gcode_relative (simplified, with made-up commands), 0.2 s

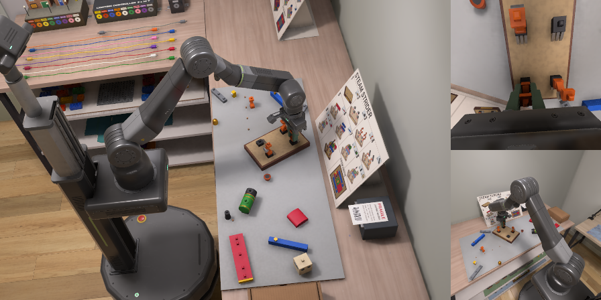R 672 91 74, 0 0 -100, -45 89 0, 17. Base. Camera 524 -1143 1548, -6 63 -77, 99 -5 -12

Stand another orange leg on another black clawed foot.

G91 G1 X1.3 Y0.7 Z-4.6 A0.0 B0.0 C0.0 S0.4
